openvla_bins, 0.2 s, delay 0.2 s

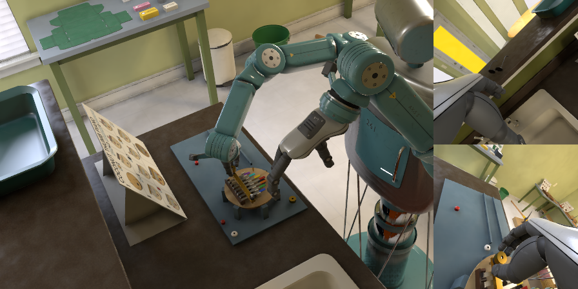R 48 72 1411, 13 72 68, 26 -69 67, 25, tips 15 26 125, 24 66 125, 7 67 125. L 150 55 812, 13 72 68, 89 -39 24, 96, tips 15 12 123, 21 -106 124, 4 -106 125. Base. Camera 1137, -13 -72 -68

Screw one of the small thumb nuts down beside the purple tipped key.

127 128 128 117 67 70 68 128 128 128 128 128 128 127 128 128 128 128 128 128 128 128 255 128 128 128 128 128 128 128 128 128 128 128 128
